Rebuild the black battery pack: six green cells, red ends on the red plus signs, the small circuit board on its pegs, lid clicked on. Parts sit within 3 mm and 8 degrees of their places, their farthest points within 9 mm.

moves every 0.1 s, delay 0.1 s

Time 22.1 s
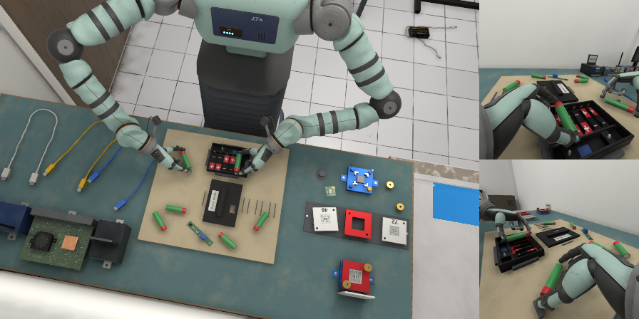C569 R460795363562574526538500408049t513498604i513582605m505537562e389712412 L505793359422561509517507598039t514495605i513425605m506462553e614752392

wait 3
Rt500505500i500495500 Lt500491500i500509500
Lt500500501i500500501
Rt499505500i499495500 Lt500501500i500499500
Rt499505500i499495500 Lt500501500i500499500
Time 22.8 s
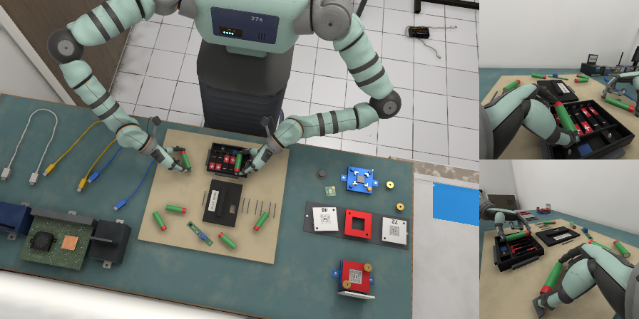C569 R460795363562574526538500408044t514500604i513578605m505537562e390713412 L505793359422561509517507598040t514496605i513425605m506462553e614752392

Rt499505500i500495500 L500499501t500502500i500498500
R500499501t500501500i500499500 Lt500503500i500498500
Rt500507500i500494500m500500499 Lt500508500i500493500m500501504
Rt501513500i501488500m500500497 Lt499506500i500495500m500500505
Rt500518500i501483500 Lm500500506
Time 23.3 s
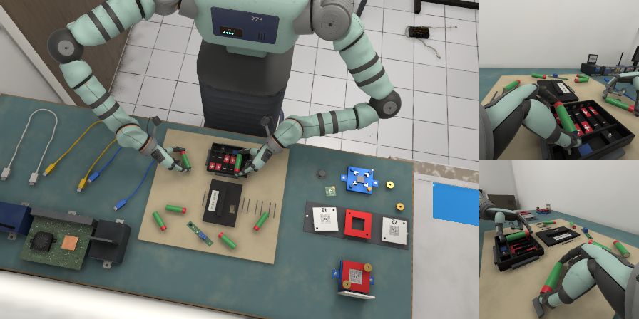C569 R460795363562574526538500408040t513503604i512575605m505537562e389713412 L505793359422561509517507598049t514502605i513418606m506463554e614752392

Rm500500497 Lm500500505
R501492501t500518499i501482499m500500497 L501492499m500500504
R502480501t501518499 L502481496499501499500m500501503
R509474500501504499500m500500497 L505478486499505498500
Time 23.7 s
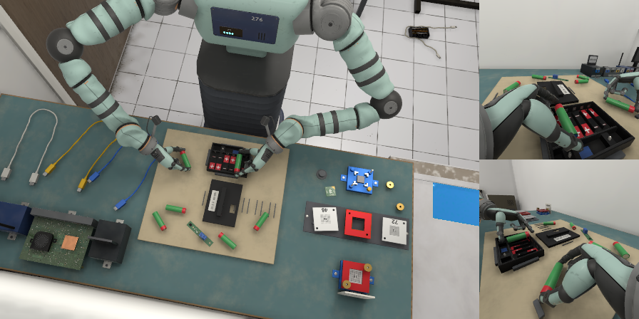C569 R460793363562574526538500407038t512505605i512574606m505537558e389712412 L506791358422562509517507598052t513504605i513417606m506463561e615752391

R520474500503510498500 L510482470498509497500
R528480499503514497500 L514487457498511496500m500500501
R532489499503516495500m500500498 L516492452499512496500
R532496501501516495500 L516496451499513495500
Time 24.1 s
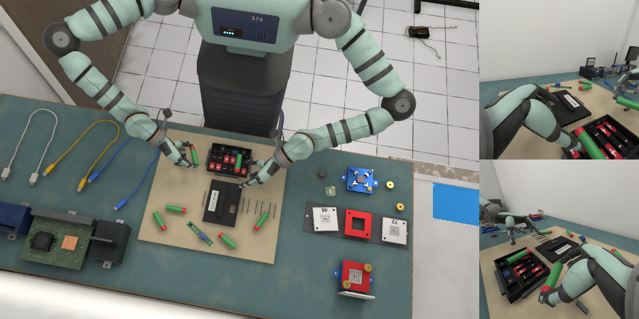C569 R470784362568571518522503403038t513505605i512574605m505537556e388709414 L511784344427566519531508595052t513504605i513417606m506464562e616735381

R531499501499516495500 L516497451500513494500
R530500501496517494500m500501498e508560514 L515498452501512493500e462455470
R530502501494517495500e516562514 L515500454502512493500e458470476
R528504500493515496500 L513503462502510493500
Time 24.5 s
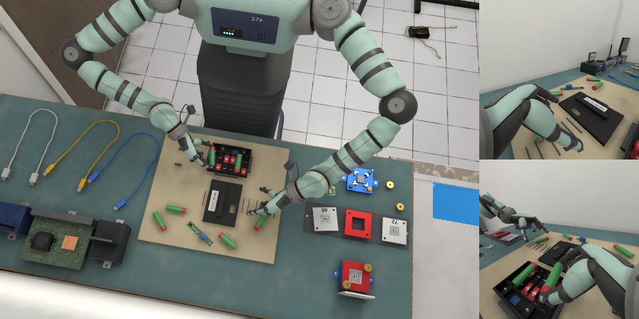C569 R484784361575566498498500400039t513505605i512574605m505537554e389731419 L519785322438571533550504587052t513504605i513417606m506464562e605714368

R524507500494512496500 L510506472501507494500
R517507501495509497500 L506507484501505496500
L502503494
R502500502
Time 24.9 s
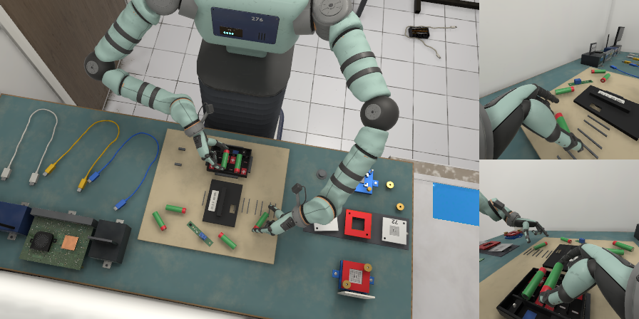C569 R493787361577561482482494402039t513504605i512574605m505538553e397753425 L523788311447574541559498581052t513504605i513417606m506464562e591711362

hold
hold
R500503501 L500506502499500500500
R500508501 L500514502499500501500
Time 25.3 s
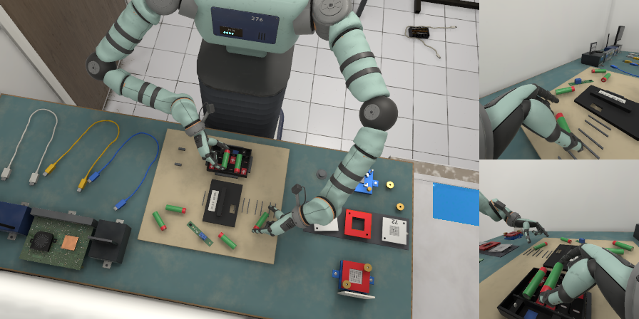C569 R493787361577561481482493402039t513504605i512574605m505538553e398754426 L523788311447574540558498581052t513504605i513417606m506464562e591712362

R500509501 L500515501499500501500
R500507501 L501512501
R500505502 L500508502
R500503501 L500506502
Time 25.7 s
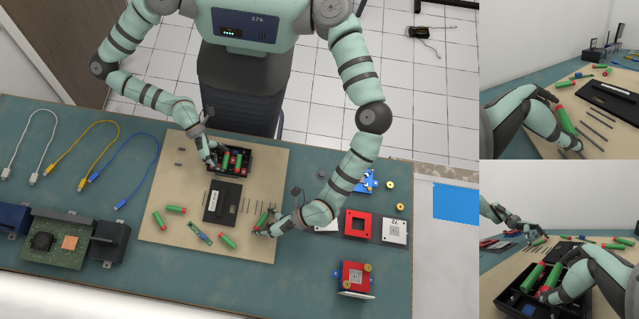C569 R493791361577561481482493402039t513504605i512574605m505538553e399756427 L523795311446574540559499581052t513504605i513417606m506464562e590718362

L500502501
R500499501
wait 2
Rt500509500i501491500 Lt500496500i500504500
Rt499500500i499500500
Rt500499500i500501500 Lt500496500
Rt500498500i500501500 Lt500497500i500503500
